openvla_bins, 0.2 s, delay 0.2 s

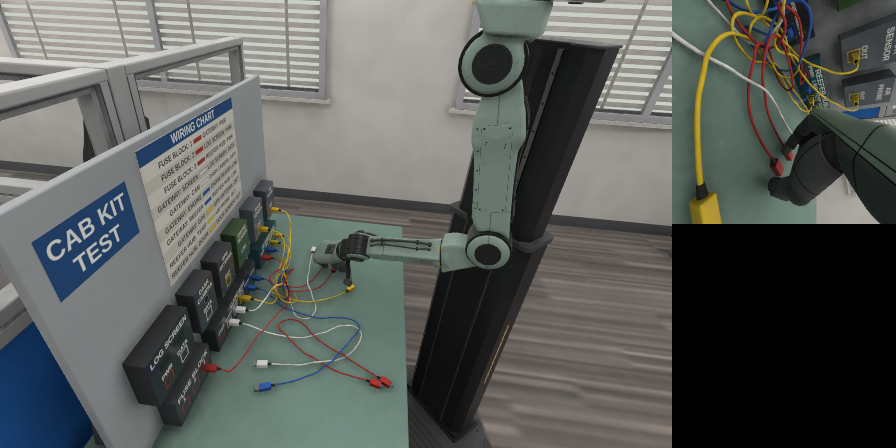R -10 150 1264, 19 42 89, -92 -23 31, 25, tips 19 26 148, 20 87 150, 8 52 90, -13 49 80. Base. Camera 816, 4 -85 -53

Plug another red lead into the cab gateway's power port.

128 128 128 128 128 128 55 128 128 128 128 128 128 128 128 128 128 128 128 128 128 128
